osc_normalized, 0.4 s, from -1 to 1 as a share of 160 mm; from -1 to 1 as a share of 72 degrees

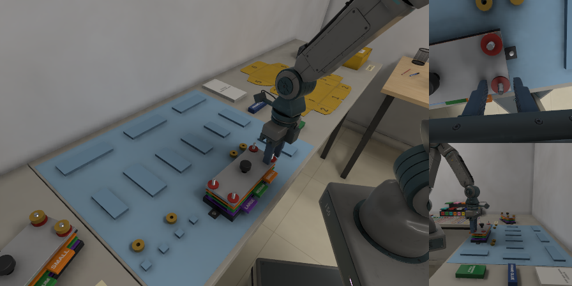R 321 -180 77, 1 1 -100, -65 -76 -1, 38. Base. Camera 483 361 543, 0 -77 -63, -99 -8 9

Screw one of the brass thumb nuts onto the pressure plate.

[0.044, -0.073, 0.187, 0.000, 0.000, 0.000, 0.31, 0.000, 0.000, 0.000]
